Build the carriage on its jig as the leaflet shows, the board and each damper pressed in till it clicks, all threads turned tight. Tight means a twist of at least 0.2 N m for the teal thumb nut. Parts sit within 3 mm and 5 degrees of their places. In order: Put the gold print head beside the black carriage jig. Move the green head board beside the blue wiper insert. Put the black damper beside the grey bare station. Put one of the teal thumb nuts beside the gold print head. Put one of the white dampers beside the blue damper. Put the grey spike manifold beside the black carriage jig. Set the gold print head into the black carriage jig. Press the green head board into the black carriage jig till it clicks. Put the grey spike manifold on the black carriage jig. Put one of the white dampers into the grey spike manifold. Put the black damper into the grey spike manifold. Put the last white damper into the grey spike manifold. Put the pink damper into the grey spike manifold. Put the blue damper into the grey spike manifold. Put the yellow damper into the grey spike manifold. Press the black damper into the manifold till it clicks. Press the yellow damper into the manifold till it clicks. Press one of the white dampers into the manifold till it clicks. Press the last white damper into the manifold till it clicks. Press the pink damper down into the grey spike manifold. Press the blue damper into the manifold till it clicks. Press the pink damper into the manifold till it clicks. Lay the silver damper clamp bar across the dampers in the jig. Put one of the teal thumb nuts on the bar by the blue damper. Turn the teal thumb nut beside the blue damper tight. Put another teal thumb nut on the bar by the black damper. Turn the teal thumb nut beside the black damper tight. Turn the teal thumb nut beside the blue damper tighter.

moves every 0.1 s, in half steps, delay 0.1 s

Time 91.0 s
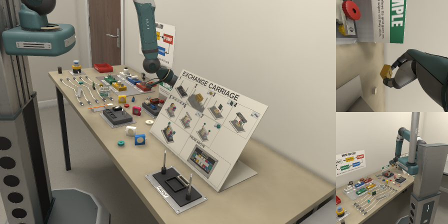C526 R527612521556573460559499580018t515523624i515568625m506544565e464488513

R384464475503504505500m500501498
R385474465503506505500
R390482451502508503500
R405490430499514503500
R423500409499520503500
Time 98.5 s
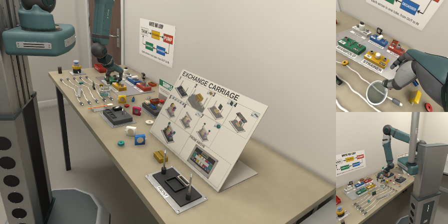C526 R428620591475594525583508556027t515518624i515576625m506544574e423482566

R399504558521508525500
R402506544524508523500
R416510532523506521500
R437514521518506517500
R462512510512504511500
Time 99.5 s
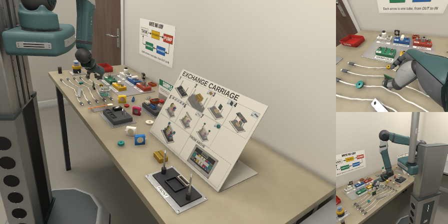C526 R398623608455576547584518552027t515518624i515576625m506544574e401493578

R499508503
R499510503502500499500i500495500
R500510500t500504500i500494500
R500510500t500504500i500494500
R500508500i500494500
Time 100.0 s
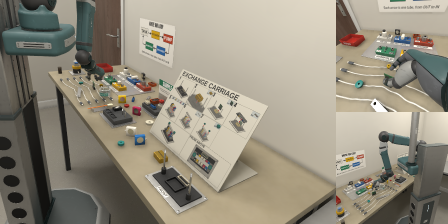C526 R398625608455576547583517552018t515524624i515569626m506544574e401495578

R500508500t499504500i500494500
R500508500t500504500i501494500
R500506500t500504500i501494500
R500506500t500504500i501494500
R499506498t500504500i500494500
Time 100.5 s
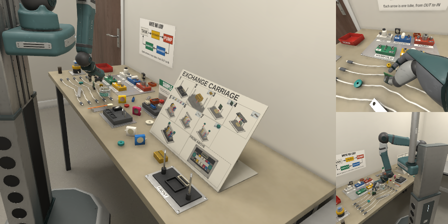C526 R398627608455576547583517552007t515530624i516559626m506544574e401498579

R501504497t500505500i500494500
R500504500t500505500i501494500
R500504500t500505500i501495499
R500504500t500505500
Rt500505500
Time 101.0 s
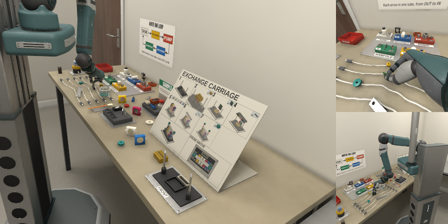C526 R398629608455576547583517552000t515536625i517552626m506544574e401499579

Rt500502499i500498499
Rt500505498i501493498m500500498
Rm500500497
Rt500506498m500500497
Ri501494498m500500497
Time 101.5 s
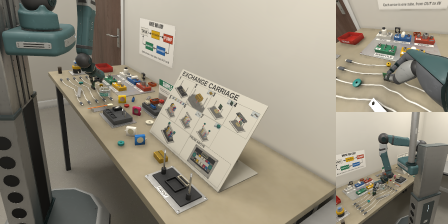C526 R398629608455576547583517552000t515537624i517550625m506544572e401499579

Rm500500497
Rt501508498i501493498m500500497
R500492500t501508497i501492497m500500497
R502482499t501509497i501491496m500500497
R513466499497502499500t501510497m500500497
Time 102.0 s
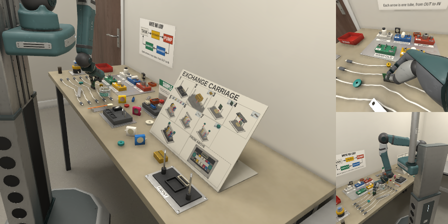C526 R398627608455576547583517552000t515536624i517548625m506544567e401497579

R531456497493506500500m500500497
R561454492488514500500
R589458483487520501500i501495498m500501498
R600466467489526502500
R600474452496528500500
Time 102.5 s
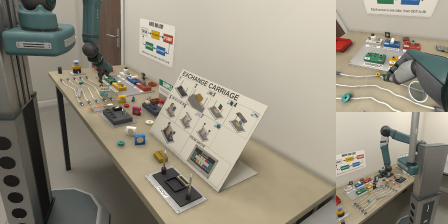C526 R413617606460579546589522540000t515536625i517547624m506545563e409484573

R598486437500530500500
R592496425503532498500
R584508413507532496500
R574518408508532495500
R561528411507530496500
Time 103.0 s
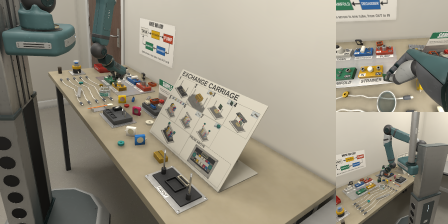C526 R437615587475578557597520514000t515536625i517547624m506545563e428482562

R551534420507528496500
R535538444505520497500
R520538468503512498500t502512496
R509524485
hold
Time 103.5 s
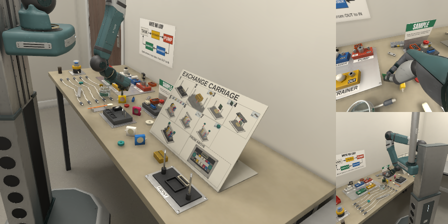C526 R447624572488575565598518497000t515536625i517548624m506545563e443497556

hold
hold
R500512500501498497500i500496499
R501522502501498494500t502511497i500497499
R503522501t502510497i500497499
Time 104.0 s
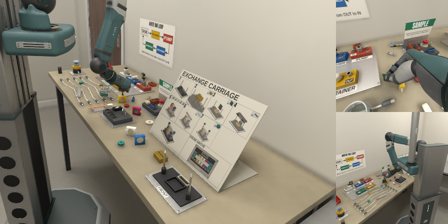C526 R447626572489576565599516498000t515536624i517548625m506545563e444499556

R503514501t502509498m500500501
R499510498t502508498
R500506500497498499500i501496499
R500504504480484499500m500499501
R503500508463470498500m500499501
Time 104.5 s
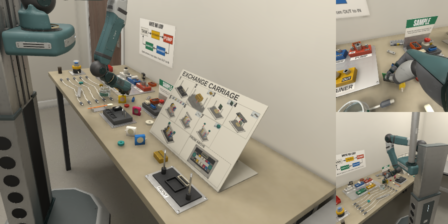C526 R448629572489577563599515500000t516537625i517549625m506545564e445504556

R504498509457462496500i500497499
R503498508461458494500
R502498506465458494500t500507498m500500501
R502500506470460493500
R500500504473460491500
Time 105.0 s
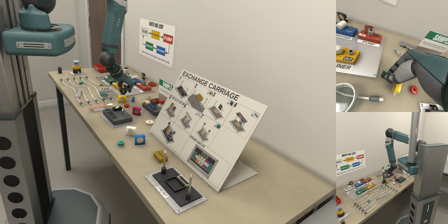C526 R448629573477594524593515533000t517537625i517550625m506544565e441489555

R499500506477460491500m500500501
R497502507479460490500
R496502505481460489500
R498502504482460487500
R498502504482460487500
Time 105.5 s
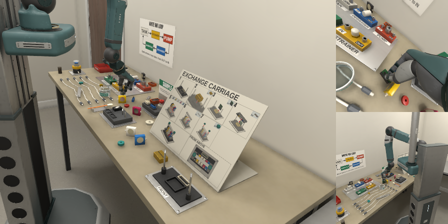C526 R448629573482598500579515559000t517537625i517550625m506544566e439486555

R495502503484460486500t498507498
R494504502487460487500
R494504502488460484500
R494504502488460484500
R496504500489462483500
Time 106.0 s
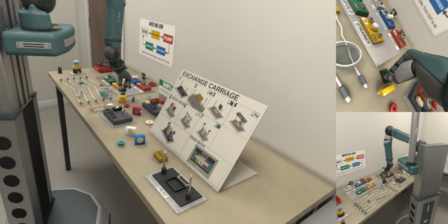C526 R448629574498599484555514582000t518536625i517551625m506544566e437484557

R496504500491462482500
R493506500490460480500
R492506498491460479500
R492506498492460477500t497508497i501495498
R492506498494460475500
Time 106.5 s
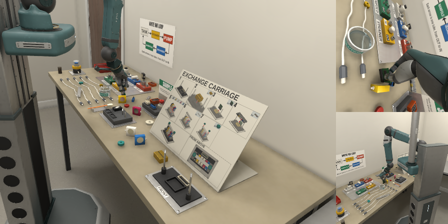C526 R447629574523595480525514596000t518536625i517551625m506544566e435485559

R492508495496460472500
R491508494497458469500
R491508494498458463500t496507498i501494498
R493510493501460461500
R494508494502474473500
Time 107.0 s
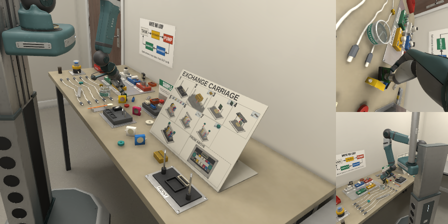C526 R447629573558581494490514598000t517537625i517551625m506544566e433494564

hold
hold
hold
Rt499503499i501497499
R500502500t500499500i500499500
Rt500498500i500502500
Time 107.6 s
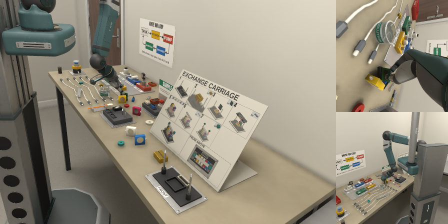C526 R446629573562578497486515598000t516537625i517552626m506544566e433496564

R502500499t500496500i500504500
R502492499t499490500i498515500m500500502
R501484502t499477499i498529498m500499505
R501474509t499478499i499529498m500500506
R503468519502496499500t500485500i500518499m500500505
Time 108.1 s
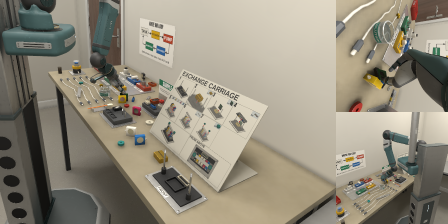C526 R447627574562578497486515598021t515521625i515570626m506543569e433494564

R510470548506492494500t500495500m500500503
R514478577508488490500m500500502
R516484595510484489500
R518486605510484489500
R517490608510486489500
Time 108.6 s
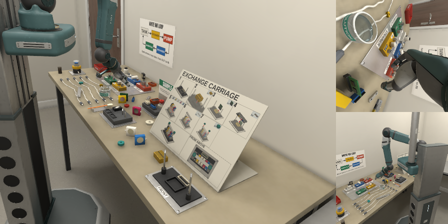C526 R451620595568573509476510597037t515512624i515582625m506544574e427488566

R516492611511488491500
R516494611509488492500
R516496611509490492500
R515498612508492495500
R515500612507492496500
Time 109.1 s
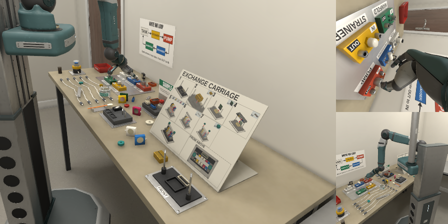C526 R456619622572567521468505595037t515512624i515582625m506544574e423492570

R515502612507492496500
R515504612506494498500
R515506612504494500500
R514508610
R514512603503496501500
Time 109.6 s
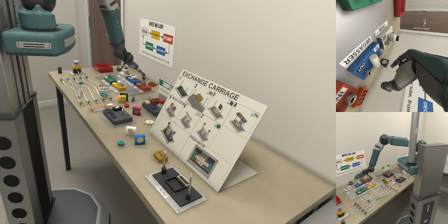C526 R462620656572564528463502593037t515512624i515582625m506544574e419507575

R511516591
R506522565503498501500
R501522542
R499514520
R499506506
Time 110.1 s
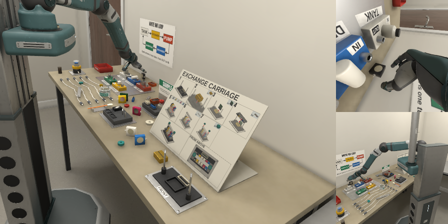C526 R464624672571564530461500592037t515512624i515582625m506544574e417522576

hold
hold
R498512501t500505500i500495500
R498526504
R498528501499500503500t500505500i500495500
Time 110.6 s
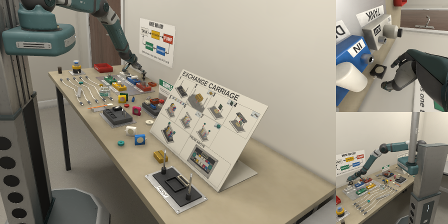C526 R464626672571564530461500592033t515514624i515580625m506544574e417524575

R498520501t500504500i500495500
R500512500500500500500t500504500i500495500
Rt500504500i500495500
R500502500t500504500i500495500
Rt500504500i500495500
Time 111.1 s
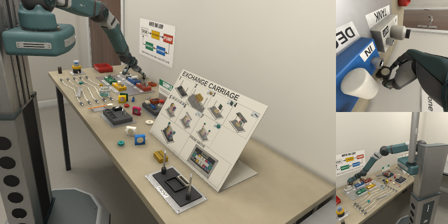C526 R464631672571564530461500592024t515520625i515573626m506544574e417530575

Rt500502499i500497499
Rt501506499i501494499m500500497
R500498500t501507499i501493499
R500490500m500500497
R501480497t500509499i500492499m500500497
R501464490m500500497
R502448477500502500500i501491498m500500497
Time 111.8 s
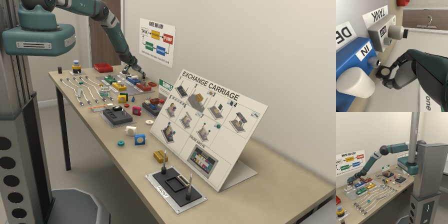C526 R463629672571564530461500592022t516521624i515571626m506544570e417527575

R504444450500504500500
R508448419500506500500m500500497
R511458398499508498500
R511468388499508498500
R511478384500510500500m500500497
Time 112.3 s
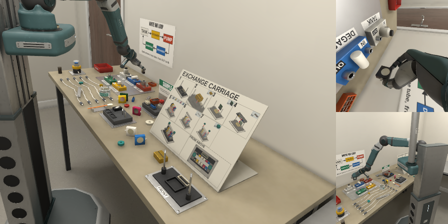C526 R464615656572564527464500593022t515521625i515571625m507544566e420503574

R513482383500510500500
R514486382499512498500
R513490380499512498500m500501499
R513492380500514500500
R513494380502514499500
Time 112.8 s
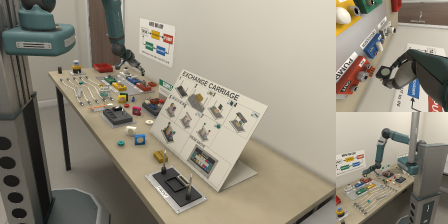C526 R466610625575563521473500596022t515521625i515571625m507544563e426489567

R513496380502516499500
R510498379500516500500
R512498381499518498500
R513500383499518498500
R513502380499520498500
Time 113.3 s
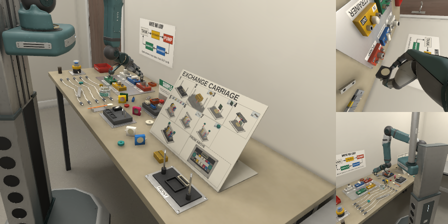C526 R468609593577563511487499599023t515521625i515571625m507545563e434485559

R513504380500522500500
R513504383500524500500
R513506383500524500500
R512508381499526498500
R513510383499528498500
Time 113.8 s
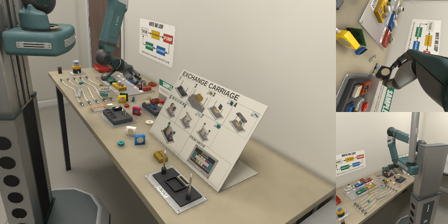C526 R470610561578563495508499600023t515521625i515571625m507545563e447488549

R513510383500530500500
R511512384500532500500
R511516384500534500500
R508518383498534501500
R509520385499536503500
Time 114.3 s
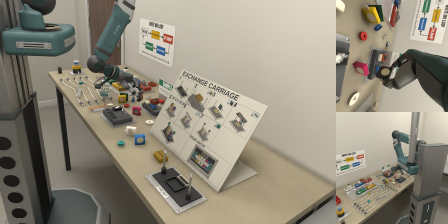C526 R473613530573563474535499594023t515521625i515571625m507545563e461497531

R509524388499536503500
R507530396498534501500
R505536411500530500500
R503540438500520500500
R501538464498512501500
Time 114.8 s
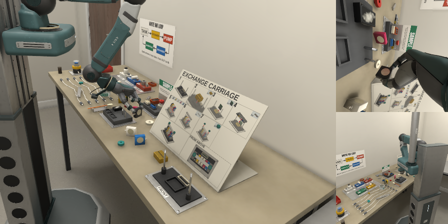C526 R474620502561564453562499579023t515521625i515571625m507545563e469506507

R501524483
hold
R500500500
hold
R500502500
R500512500501502502500t501508499i500493499
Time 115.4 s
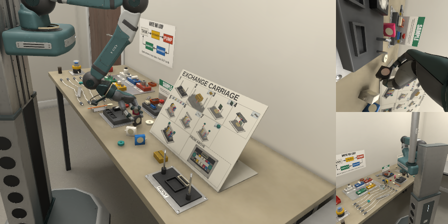C526 R474626497558564450566500575023t515521625i515571625m507545563e470511502

R500522500t501507499i500494499m500500501
R501522502
R501516502m500500502
R500508500500500500500t501506499
R500506500i501494499
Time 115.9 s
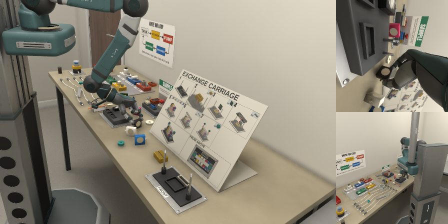C526 R474630497557565450566500575023t516520625i515571626m507545564e470515502

Rm500500501
Rt501506499
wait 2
Rt501503500i501497500
R500500500t501500500i500499500
Rt500498500i500502500
R500498500t500496500i500504500
R500492500t500495500i500505500
R499484503t500497500i500505500m500500501
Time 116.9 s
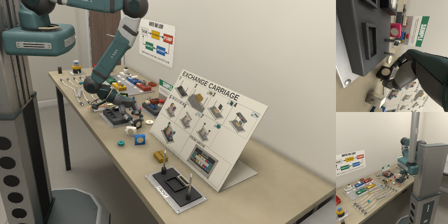C526 R474631497557565450566500575026t515518624i515573626m506545565e470516502

R498470511499496503500t500499500i500503500m500499504
R496458527498490504500i500501500m500500506
R486458556497478509500m500500506
R479466585493468514500m500500505
R474476604490460518500
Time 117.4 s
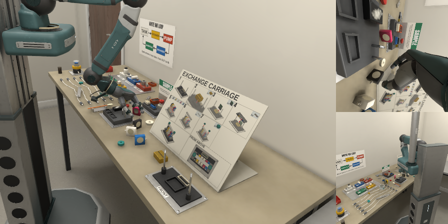C526 R473622503559567454559504580031t515516624i515578626m506544571e469505509

R471484611489456516500
R468488613489456516500
R464492614487456518500
R457496615488456515500m500500501
R455496615490458514500
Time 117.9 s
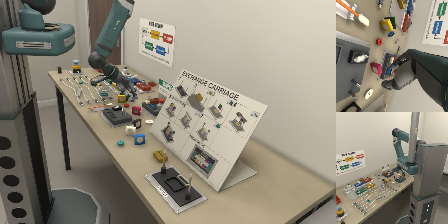C526 R465618532563572470523520595031t515516624i515578626m506544574e456489535

R451498612489460512500
R445500611489460512500
R439504608491462508500
R433506607493464507500
R427506601494464506500
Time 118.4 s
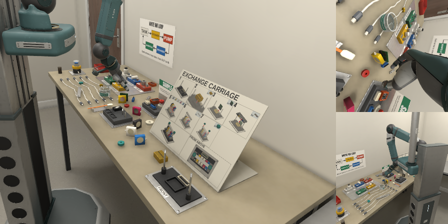C526 R450619565564576488480531593031t515516624i515578626m506544574e433480558

R424506596497466502500
R419510592499468503500
R414512588503468501500
R407510581506470498500
R403510574511470498500
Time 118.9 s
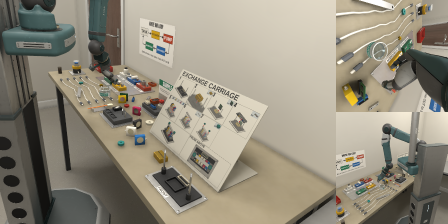C526 R432621588564577504455533583031t515516624i515578626m506544574e416480568

R399512569517472496500
R396512564521472499500
R395512558523474499500
R391514553526474500500
R391516549529474501500
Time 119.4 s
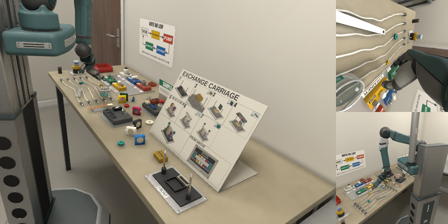C526 R406623607561573532435523573031t515516624i515578626m506544574e396488577

R392516546530476502500
R397518543528478503500
R407520536527480504500
R431524525519486504500
R455526515514490503500
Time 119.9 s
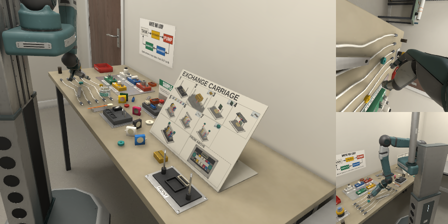C526 R379628620550562561420505560031t515516624i515578626m506544574e377502581

R475516506
R491506501
R497500499501500502500
hold
R500500500t500505500i500494500
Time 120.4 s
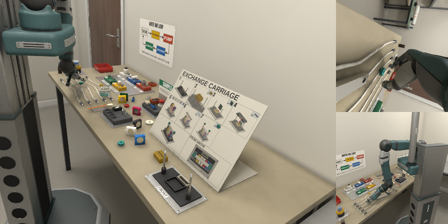C526 R373631623546559566418500557031t515516624i515578626m506544574e373509581

R499508498
R499516498t500505500i500494500
R499518498t500505500i500493500
R499516498t500504500i500493500
R500514500t500504500i500493500
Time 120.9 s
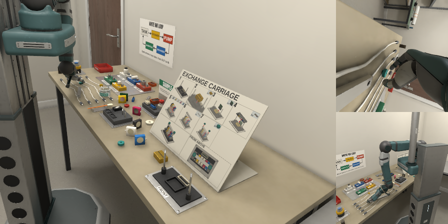C526 R373634622546559567418500557022t515521625i515571626m507544574e372512581

R500512500t500505500i500493500
R500508500t500505500i501493500
R500504500t500505500i501493500
Rt501503499i501495498
Rt501507498i501492497m500500497
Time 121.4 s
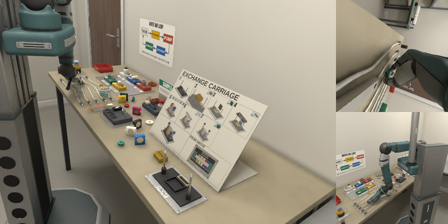C526 R373636623546559567418500557013t514526625i515563627m507544574e372514582

hold
Rt501510498i501492498m500500497
Rt501509498m500500497
hold
Rt502509498i501491498m500500497
R499492498m500500497
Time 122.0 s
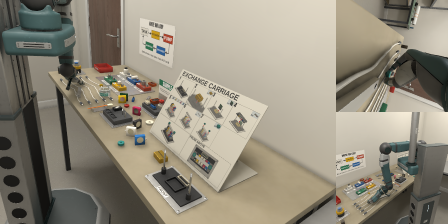C526 R373637622546559567418500557012t514526624i515562626m507544570e372514582

R502480499t502510498m500500497
R513466494496504500500m500500497
R529456486488508500500
R557454473479514501500m500500497
R581458460472520501500
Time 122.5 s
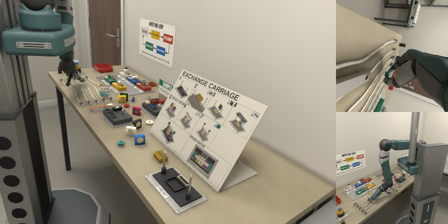C526 R375630621547562563419502559012t515526624i515562626m507544566e374506581

R595466451468526502500
R601472447466528503500i502490497m500501498
R604478443467530504500
R603482441470532505500
R602484437471532507500
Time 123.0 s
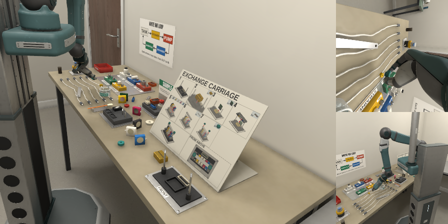C526 R402622605557577528436520574013t515526624i516561626m507545563e395483575

R602486432474532507500
R600488426478534507500
R597490421481534507500
R592492417485536507500
R590494414489536505500
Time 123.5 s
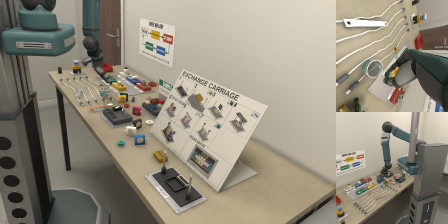C526 R424619587555583497456532584013t515526624i516561626m507545562e411476568

R585496407491536504500
R583496404495536503500
R578496400497538502500
R574498398500538500500
R570500394502538496500
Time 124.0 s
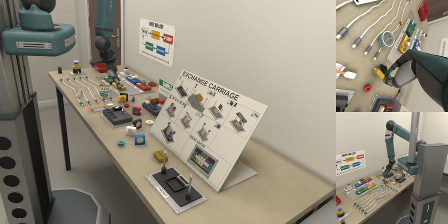C526 R444617562546585474485537592013t515526624i516561626m507545562e431473554

R567502390501538494500
R564502388503540493500
R558500387503540491500
R553502383504540488500
R549504380505540485500
